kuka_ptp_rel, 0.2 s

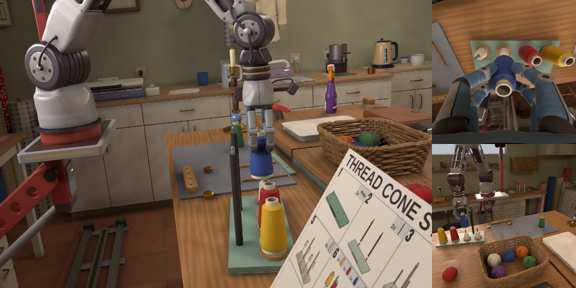R joints 29 36 105 0 38 70, 695 -271 201, 0 0 -100, -15 -99 0, 21, tips 19 -18 146, 18 19 146, -18 20 146, -18 -21 146. Torso joints 523. Base. Camera 500 -1141 458, 10 96 -27, 99 -13 -8

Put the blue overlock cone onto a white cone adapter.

PTP_REL {A1 -0.24, A2 1.14, A3 -1.38, A4 -0.01, A5 0.24, A6 0.24}
GRIP(6.0)
